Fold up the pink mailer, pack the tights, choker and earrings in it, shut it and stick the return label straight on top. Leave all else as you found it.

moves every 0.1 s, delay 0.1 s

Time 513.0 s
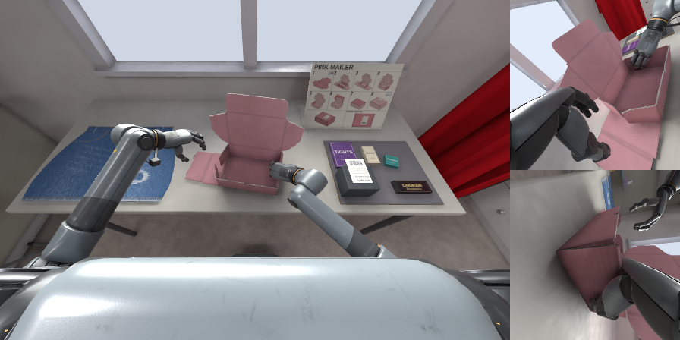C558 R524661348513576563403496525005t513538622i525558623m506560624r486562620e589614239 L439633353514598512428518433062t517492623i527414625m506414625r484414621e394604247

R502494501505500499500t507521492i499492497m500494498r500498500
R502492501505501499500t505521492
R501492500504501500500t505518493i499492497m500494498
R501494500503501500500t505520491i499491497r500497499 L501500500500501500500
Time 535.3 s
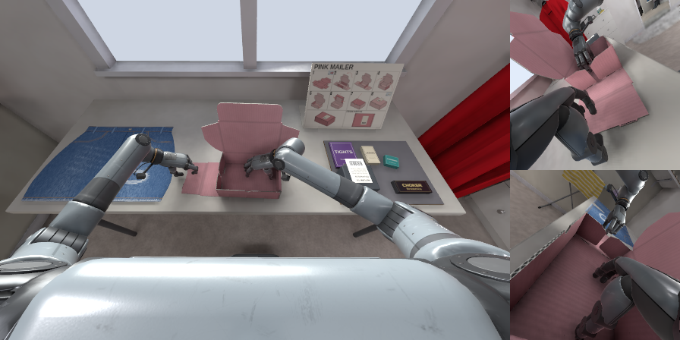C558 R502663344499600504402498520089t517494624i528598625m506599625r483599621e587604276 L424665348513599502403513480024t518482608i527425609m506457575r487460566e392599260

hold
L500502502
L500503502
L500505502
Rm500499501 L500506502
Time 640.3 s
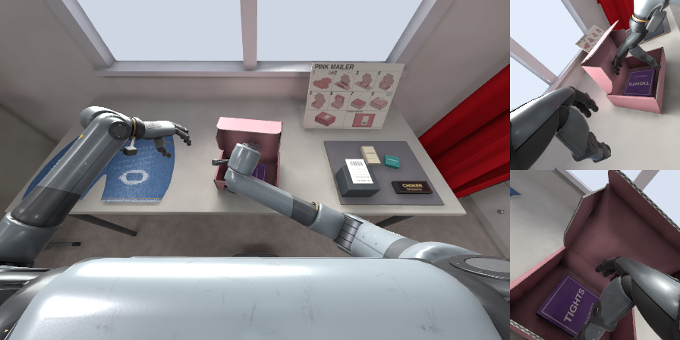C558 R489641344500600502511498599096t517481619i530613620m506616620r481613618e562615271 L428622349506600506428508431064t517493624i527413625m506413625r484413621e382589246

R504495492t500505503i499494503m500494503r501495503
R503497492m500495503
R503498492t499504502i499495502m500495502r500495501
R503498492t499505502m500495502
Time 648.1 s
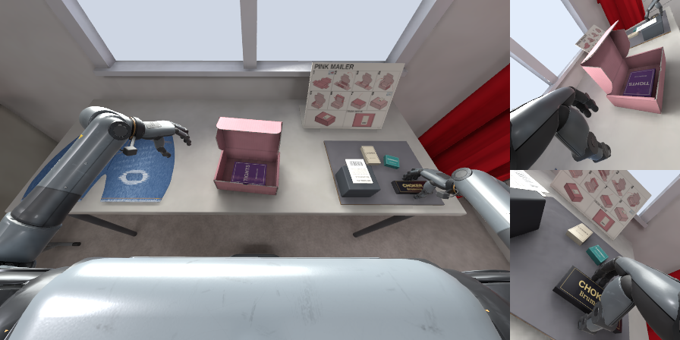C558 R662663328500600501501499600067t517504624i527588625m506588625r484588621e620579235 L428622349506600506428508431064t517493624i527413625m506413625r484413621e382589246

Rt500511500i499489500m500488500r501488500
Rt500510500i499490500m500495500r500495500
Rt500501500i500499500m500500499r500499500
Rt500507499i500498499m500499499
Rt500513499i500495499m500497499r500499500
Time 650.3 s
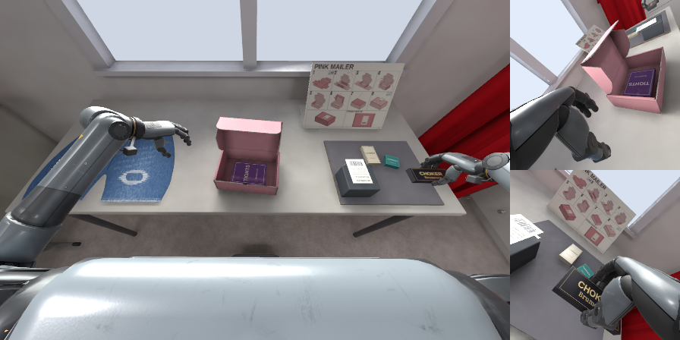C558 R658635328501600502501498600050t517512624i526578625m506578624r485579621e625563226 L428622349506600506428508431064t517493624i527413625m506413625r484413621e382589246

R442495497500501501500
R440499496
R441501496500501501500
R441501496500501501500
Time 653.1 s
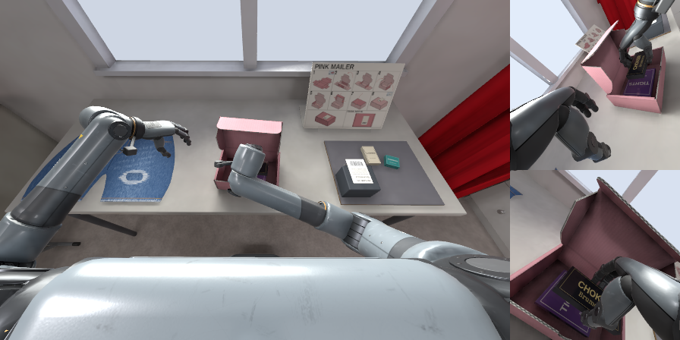C558 R491639341501600502510498599050t517512624i526578625m506578624r485579621e567614272 L428621349506600506428508431064t517493624i527413625m506413625r484413621e382589246

R499529513
R501532504
R502530500
R502523500
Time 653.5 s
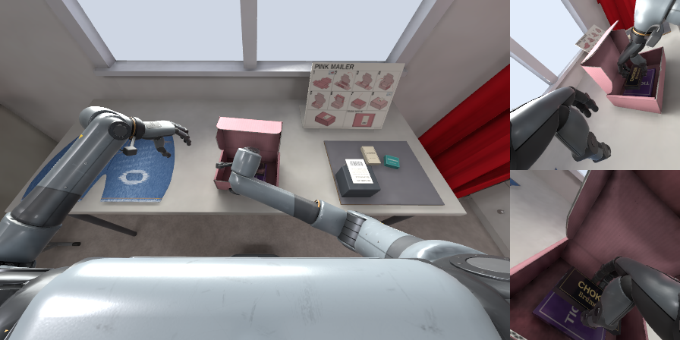C558 R490651346500600502510498599050t517512624i526578625m506578624r485579621e565614273 L428622349506600506428508431064t517493624i527413625m506413625r484413621e382589246

R502513500
Rm500495500r500497499
hold
hold
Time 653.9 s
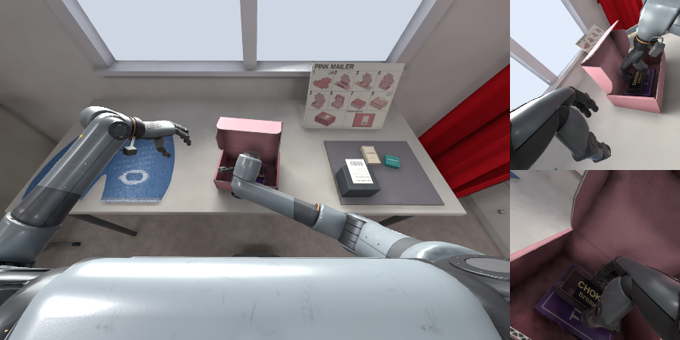C558 R490656346500600502510498599050t517512624i526578625m506578625r485578621e565614271 L428622349506600506428508431064t517493624i527413625m506413625r484413621e382589246

R500501500
R500503500
R500505500
R500505500
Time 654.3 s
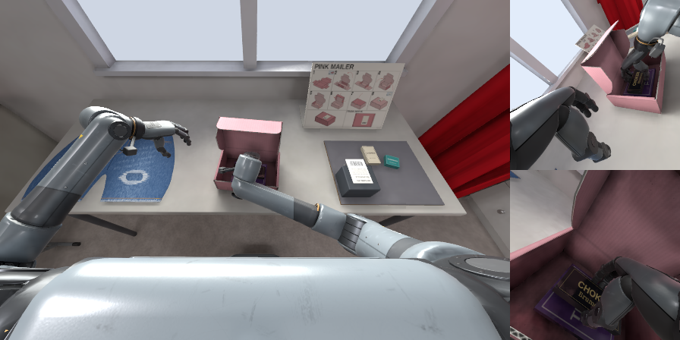C558 R490657346500600502510498599050t517512624i526578625m506578625r485578621e565614271 L428622349506600506428508431064t517493624i527413625m506413625r484413621e382589246

R501505500
R501505500e501499502
R500499500
hold
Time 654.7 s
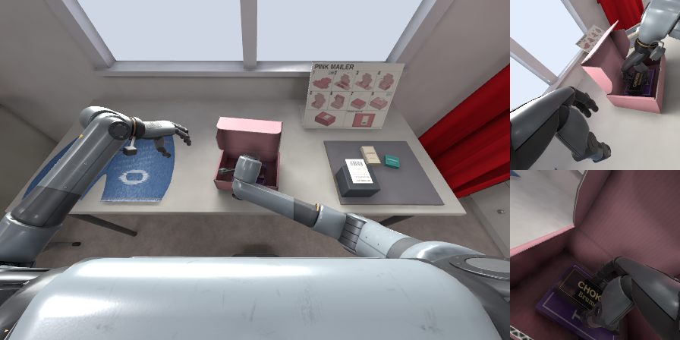C558 R490659347500600502510498599050t517512623i526578625m506578625r485578621e565614272 L428621349506600506428508431064t517493624i527413625m506413625r484413621e382589247

R500500500
hold
hold
hold
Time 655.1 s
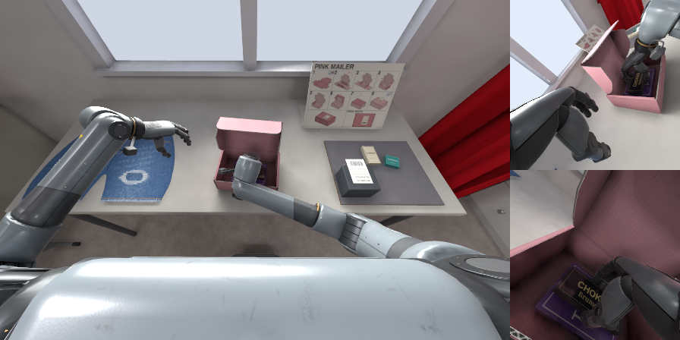C558 R490658346500600502510498599050t517512623i526578625m506578625r485578621e565614271 L428622349506600506428508431064t517493624i527413625m506413625r484413621e382589246

Rt500512499i500493499m500496499r500499500
R501499500t500505500i500498500m500498500
Rt500499500i500501500m500501500r500501500
Rt500499500r500501500
Rt500499500i500502500m500502500r500502500
Rt500498500i500502500m500503500r500503500
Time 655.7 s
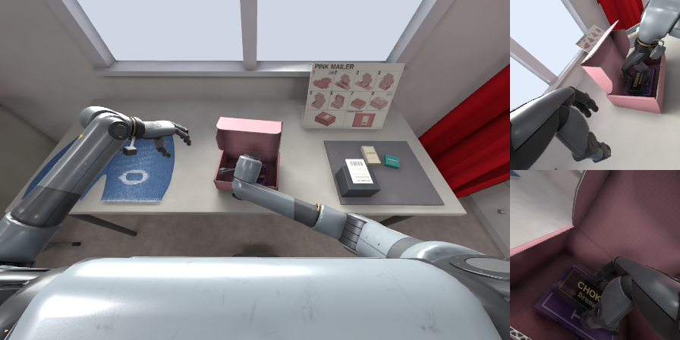C558 R490658346500600502510498599053t517510624i527579625m506579625r485579621e565614271 L428621349506600506428508431064t517493624i527413625m506413625r484413621e382589246

Rt500496500i501505500m500506500r499506500
Rt500497500
R500498500t500499500
R500491500t500501500
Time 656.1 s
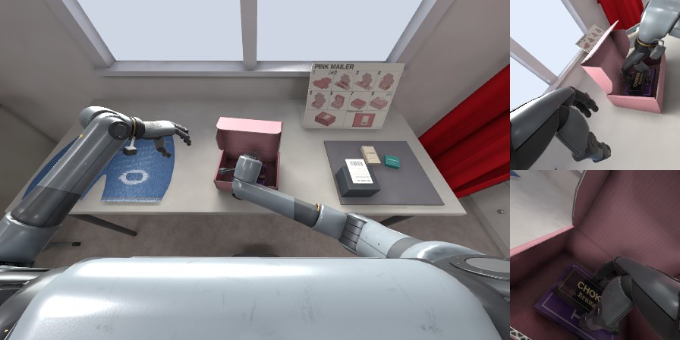C558 R490658346500600502510498599062t517507624i527584625m506585625r484585621e565614271 L428621349506600506428508431064t517493624i527413625m506413625r484413621e382589246

R500481500
R500464498t500501500
R502452493t500498500i500503500m500503499r500503500
R508459477
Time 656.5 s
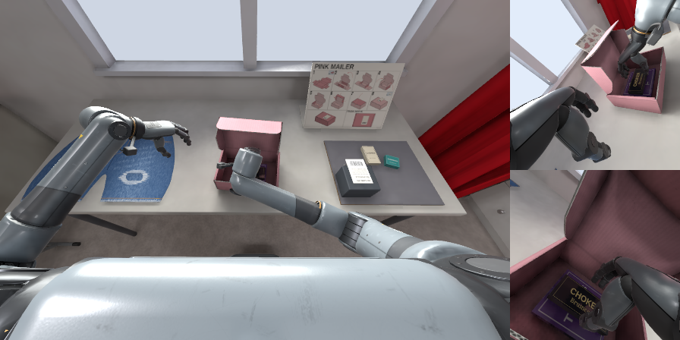C558 R491646345500600502510498599061t517507624i527585625m506586625r484585621e565614272 L428622349506600506428508431064t517493624i527413625m506413625r484413621e382589246

R517475461i500503500m500502500
R532485459t500498500i500502500m500502500r500502500
R545490466i500502500e540499469
R554493476e546493468
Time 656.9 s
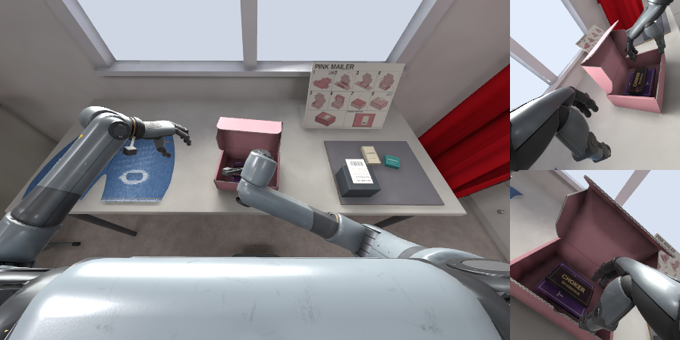C558 R501636331499600502510498599067t517505624i527588625m506589625r484589621e573615265 L428621349506600506428508431064t517493624i527413625m506413625r484413621e382589246

R558495484e548487466
R559496488e547482464
R560495490e545476462
R560496495500501499500e540472464
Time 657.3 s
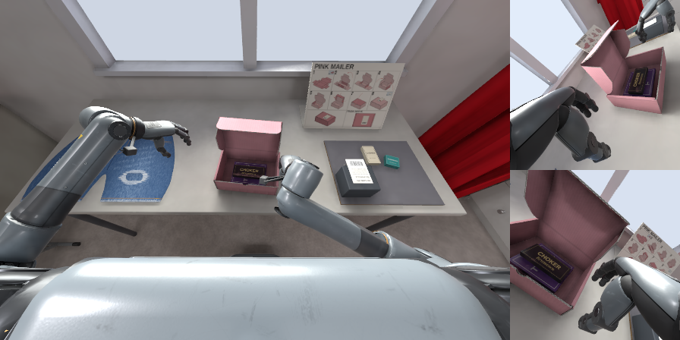C558 R526633324499600502510498599068t517505624i527589625m506590624r484589621e594610249 L428621349506600506428508431064t517493624i527413625m506413625r484413621e382589246

R560497502500502499500t500499500i500501500m500501500r500501500e535470468
R558499511500503499500e527472475
R557500517500504499500t500499500r500501500e521475481
R557501519500504499500t500499500e516478486
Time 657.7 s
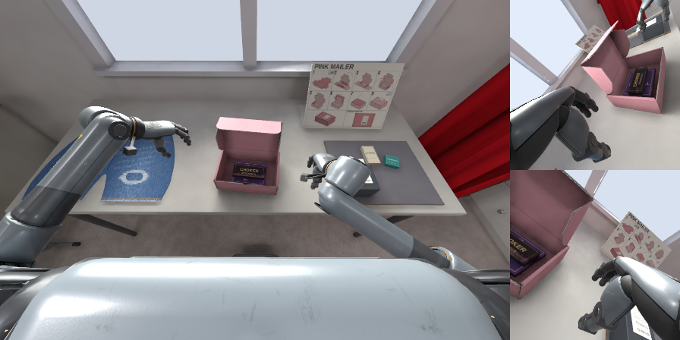C558 R553633327500600502514498599070t517504624i527590625m506590624r484590621e609598235 L428621349506600506428508431064t517493624i527413625m506413625r484413621e382589246

R557502519500505500500t500499500i500501500m500501500r500501500e513480489
R557501520500505500500t500499500
R557501520501504499500t500499500i500501500r500501500
R558501520501504499500t500499500
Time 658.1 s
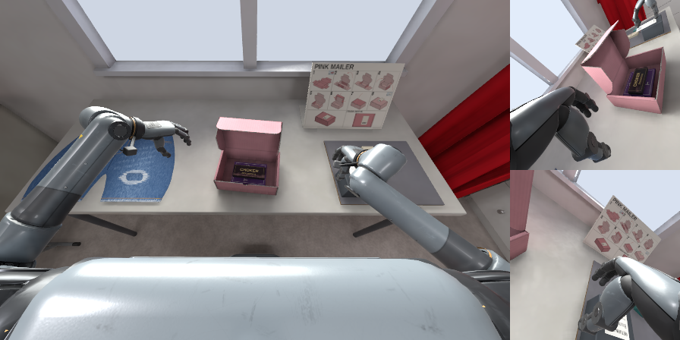C558 R578633335500600501520499598071t517503624i528591625m506591624r483591621e615589230 L428621349506600506428508431064t517493624i527413625m506413625r484413621e382589246

R557501520500504499500t500499500i500501500m500501500r500501500
R557501520500504500500t500499500
R557501520501505500500t500499500i500501500m500501500r500501500e506489508
R557501520501505499500e506490511
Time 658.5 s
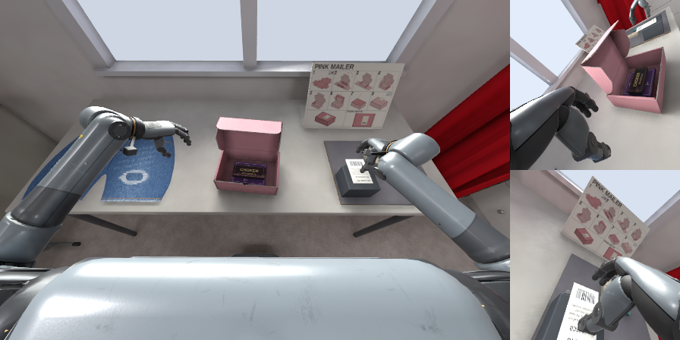C558 R603634344500600501526499597073t516502624i528591625m506592624r483592621e618584231 L428622349506600506428508431064t517493624i527413625m506413625r484413621e382589246

R558500520500504499500t500499500i500501500m500501500r500501500
R558500519500504500500
R557500519501504500500t500499500i500501500m500501500r500501500
R556503519501505499500
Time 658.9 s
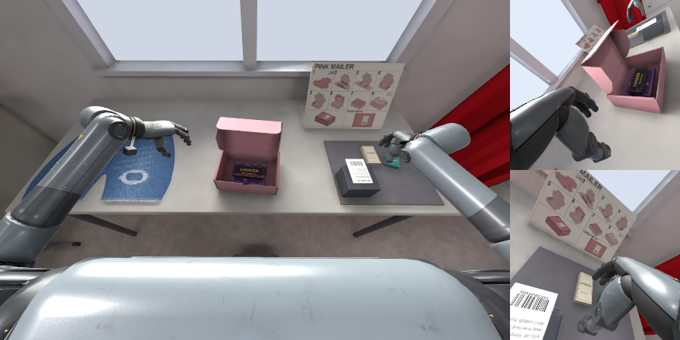C558 R629635353500600501532499595075t516501624i528592625m506593624r483592621e621579237 L428621349506600506428508431064t517493624i527413625m506413625r484413621e382589246

R554506518500505499500
R544516514500503499500
R531526510500502499500
R516533505
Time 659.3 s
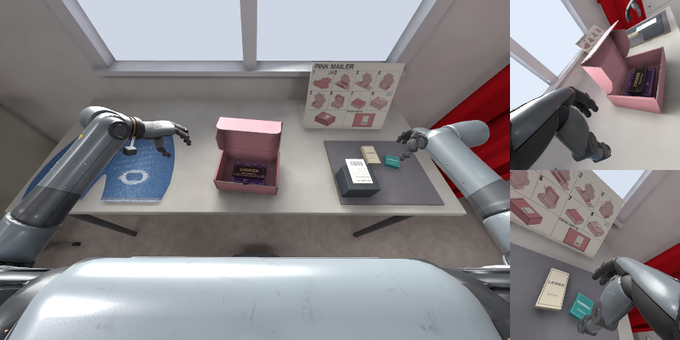C558 R650640360500600501537499593076t516501624i528593625m506593624r483593621e620580248 L428621349506600506428508431064t517493624i527413625m506413625r484413621e382589246

R505535502
R500532500
R499525500
R499514499
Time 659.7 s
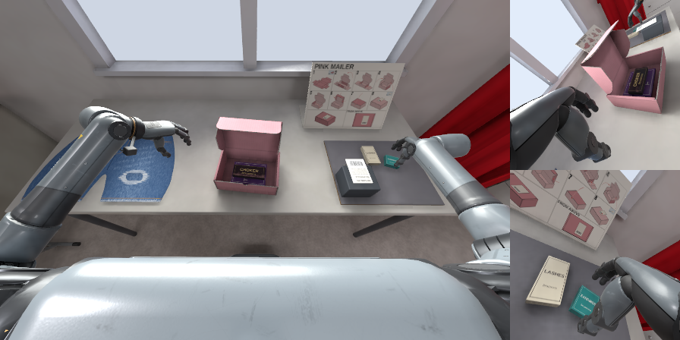C558 R653653361500600501538499593076t516501624i528593625m506593624r483593621e616585254 L428621349506600506428508431064t517493624i527413625m506413625r484413621e382589246

R499505499
hold
hold
R500500501500501500500
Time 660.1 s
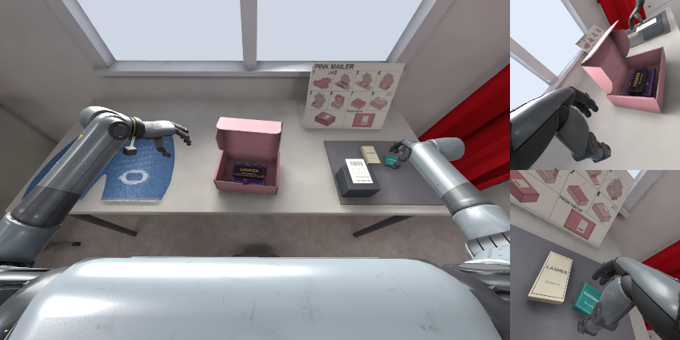C558 R652656361501600501538499593076t516501624i528593625m506593624r483593621e614587255 L428621349506600506428508431064t517493624i527413625m506413625r484413621e382589246

R500501502501502500500
R499503502501503500500
R499504502500503500500
R500504503500503500500
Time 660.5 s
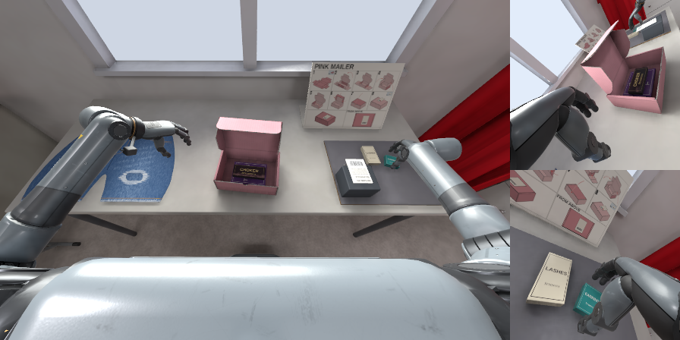C558 R652657361501600502541498591076t516501624i528593625m506593624r483593621e614588255 L428621349506600506428508431064t517493624i527413625m506413625r484413621e382589246

R500504502
R500505500
R500505500
R500505500
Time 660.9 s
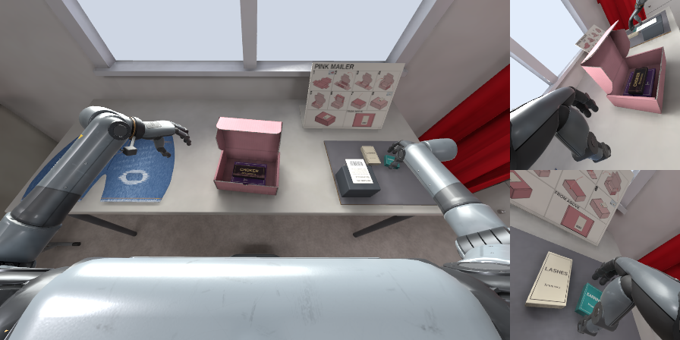C558 R652659362501600502543498590076t516501624i528593625m506593624r483593621e613589257 L428621349506600506428508431064t517493624i527413625m506413625r484413621e382589246

R500505500
R500505500
R500505500
R500505500
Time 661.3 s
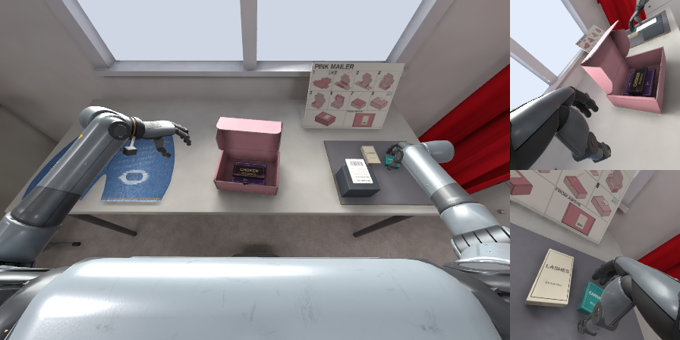C558 R652661362501600502543498590076t516501624i528593625m506593624r483593621e612590257 L428621349506600506428508431064t517493624i527413625m506413625r484413621e382589246

R500506500
R500506500
R500505499
R500500499t501500500
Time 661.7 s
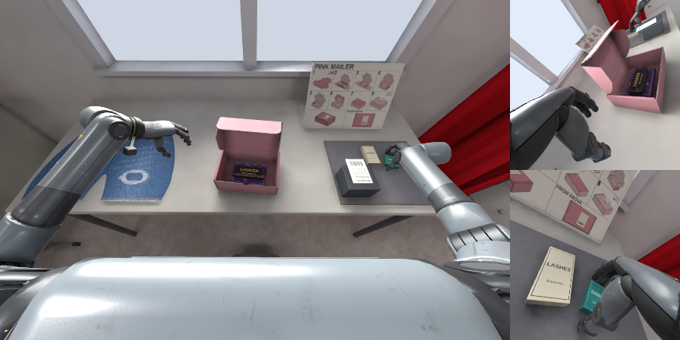C558 R652663363501600502542498591076t516500624i528593625m506593624r483593621e611591259 L428621349506600506428508431064t517493624i527413625m506413625r484413621e382589246

hold
hold
hold
hold
hold
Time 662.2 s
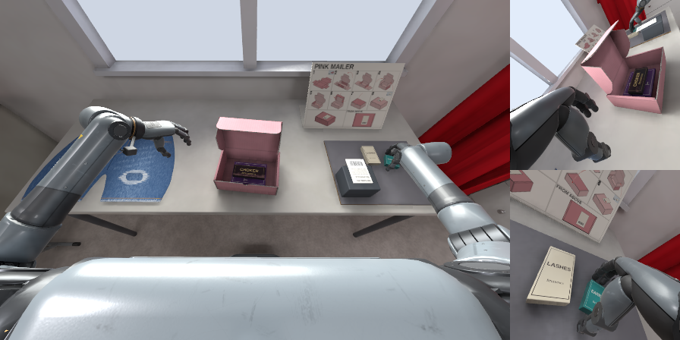C558 R652663362501600502542498591076t517500624i528593625m506593624r483593621e611591258 L428621349506600506428508431064t517493624i527413625m506413625r484413621e382589246

R500499500t500505500i500496500m500495500r500495500
R500497500t500508500i499493500m500492500r501492500
Rt500512500i499489500m500488500r501488500
Rt500512500i499489500m500488500r501488500
Rt500511500i499489500m500489500r501490500
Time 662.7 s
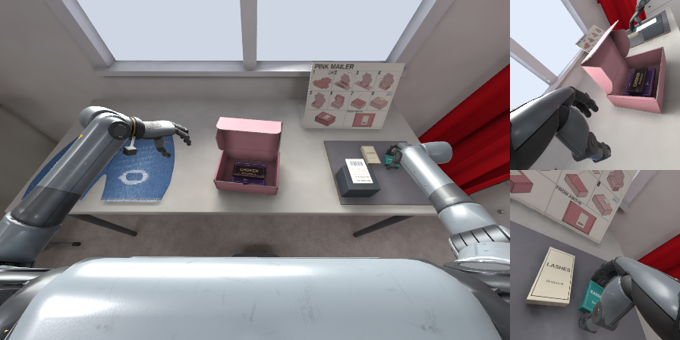C558 R652662362501600502542498591061t517508624i527586625m506585624r484585621e611591258 L428621349506600506428508431064t517493624i527413625m506413625r484413621e382589246

Rt500498500i500495500m500501500r500501500
Rt500502500i500500499m500500499r500499500
Rt500509499i500498499m500499499
Rt500516498i500495499m500496499
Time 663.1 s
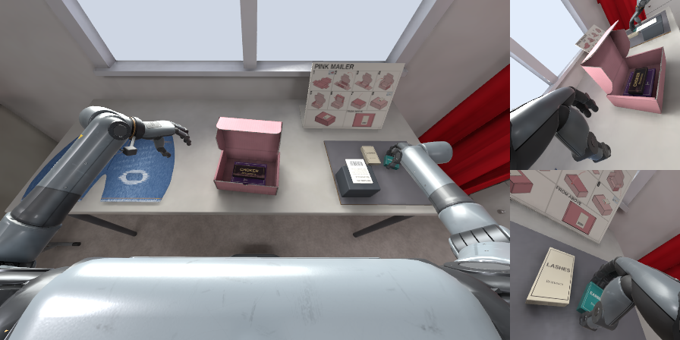C558 R652662362501600502543498590054t517509624i526579625m506580624r484580621e611591258 L428621349506600506428508431064t517493624i527413625m506413625r484413621e382589246

Rt500515499i500493500m500496500r500498500
Rt500515499i499491500m500494500
Ri499491499
Rm500494499
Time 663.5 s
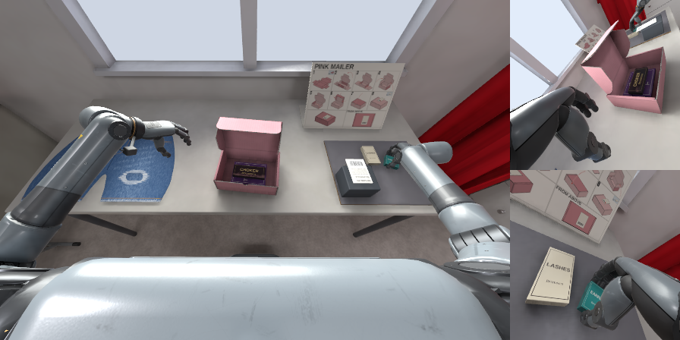C558 R652662362501600502543498590051t517512624i526579625m506580625r484580621e611591258 L428621349506600506428508431064t517493624i527413625m506413625r484413621e382589246

hold
hold
R500489500
R499477500
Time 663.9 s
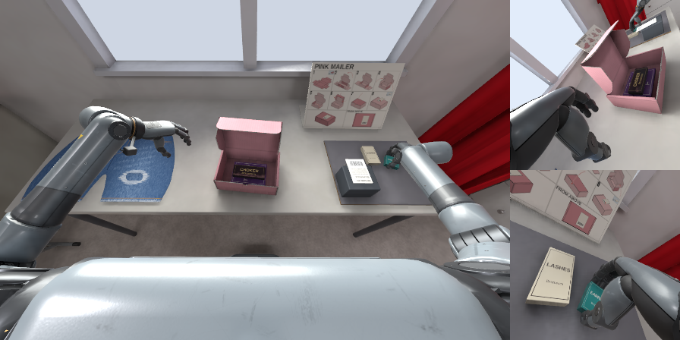C558 R652662362501600502542498591051t517511624i526578625m506579625r484580621e611591258 L428621349506600506428508431064t517493624i527413625m506413625r484413621e382589246

R499464500
R498455499
R493448498t502516498
R484449495500499500500
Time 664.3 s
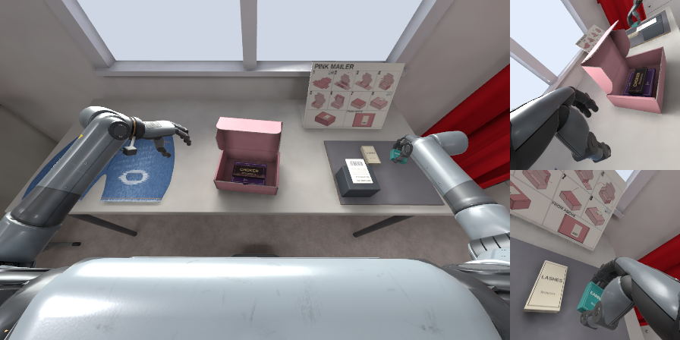C558 R652648362501600502543498590051t517511624i526578625m506579625r484580621e616586254 L428621349506600506428508431064t517493624i527413625m506413625r484413621e382589246

R467465489500497500500
R452484484499496501500
R445496481499495501500
R443500481500495500500e500502477
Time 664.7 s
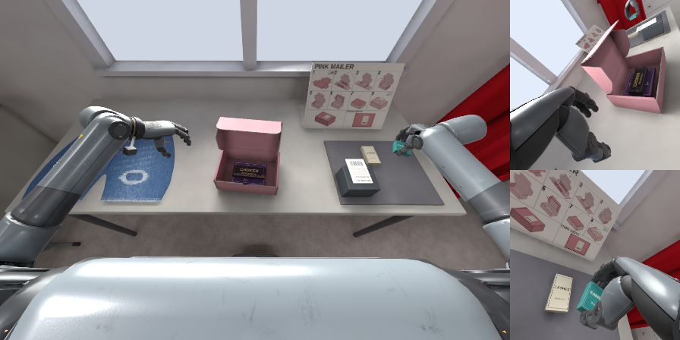C558 R639632358501600502540498592051t517512624i526578625m506579625r484580621e620581244 L428621349506600506428508431064t517493624i527413625m506413625r484413621e382589246

R442502481500495500500e499503480
R442502481499495501500e497506484
R443502481499495501500e496507487
R444502481500496501500e495508490
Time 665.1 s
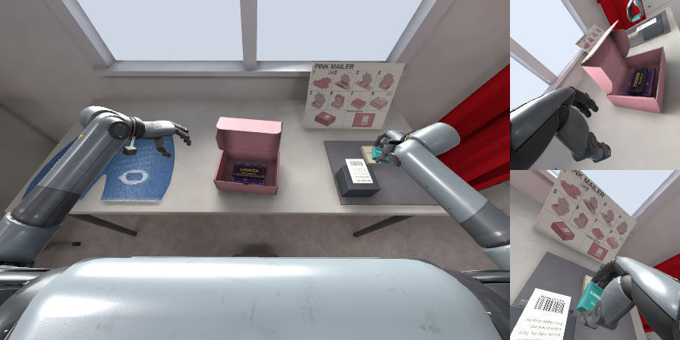C558 R614632349501600502533498594051t517512624i526578625m506579625r484580621e619582235 L428621349506600506428508431064t517493624i527413625m506413625r484413621e382589246

R444502481500496501500
R444502481499495501500
R444501481499495500500
R443501481500495500500
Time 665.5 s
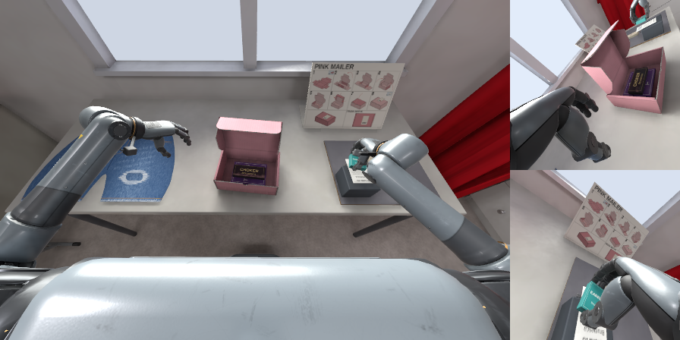C558 R589632341501600502527498596051t517512624i526578625m506579625r484580621e617587231 L428621349506600506428508431064t517493624i527413625m506413625r484413621e382589246

R444500481500495501500
R444501481499495501500e491514509
R445501481499496500500e489516513
R444501481499496500500e485520516
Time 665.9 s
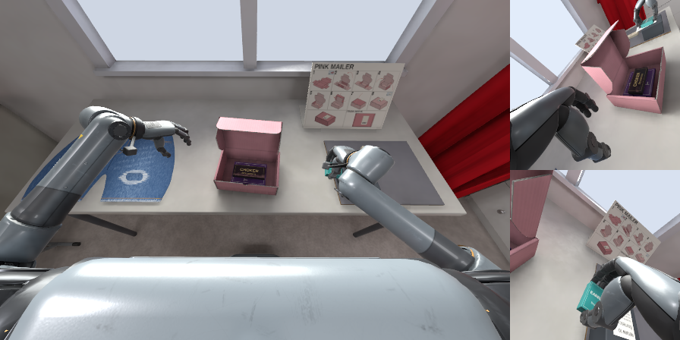C558 R564632332500600502520498598051t517512624i526578625m506579625r484580621e613593233 L428621349506600506428508431064t517493624i527413625m506413625r484413621e382589246

R444501483500496501500e481522518
R443502486500496501500
R443503493499497500500
R442504500499498500500
